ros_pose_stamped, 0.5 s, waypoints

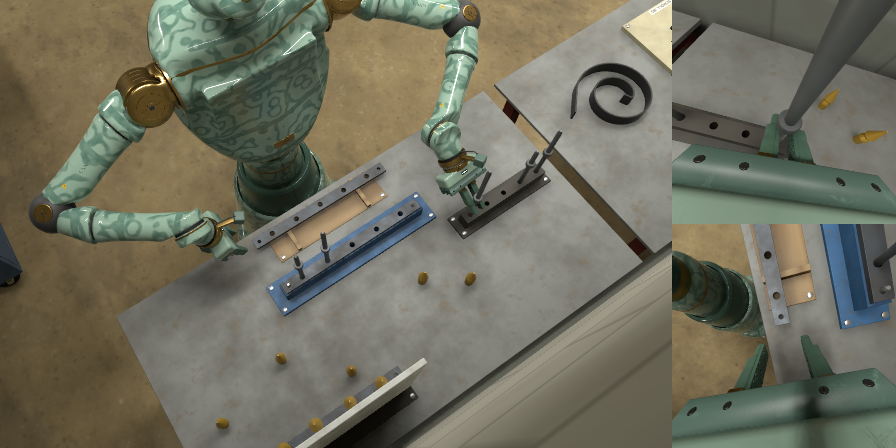R 298 -238 89, 0 34 -94, 100 0 0, 47. L 562 302 103, 77 5 -64, 7 -100 0, 12. Base. Camera 868 -253 1394, -33 17 -93, 55 83 -4
right_pose: {position: {x: 0.2984, y: -0.2382, z: 0.0894}, orientation: {x: -0.698, y: -0.695, z: -0.123, w: 0.122}}
right_gripper: {position: 0.0469}
left_pose: {position: {x: 0.5619, y: 0.3022, z: 0.1032}, orientation: {x: -0.905, y: -0.030, z: -0.423, w: 0.016}}
left_gripper: {position: 0.0122}
base: {forward: 0.0000, left: 0.0000, turn_left: 0.000}

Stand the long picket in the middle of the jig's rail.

right_pose: {position: {x: 0.2983, y: -0.2381, z: 0.0894}, orientation: {x: -0.698, y: -0.695, z: -0.124, w: 0.122}}
left_pose: {position: {x: 0.5614, y: 0.3022, z: 0.1225}, orientation: {x: -0.905, y: -0.030, z: -0.423, w: 0.016}}
left_gripper: {position: 0.0005}
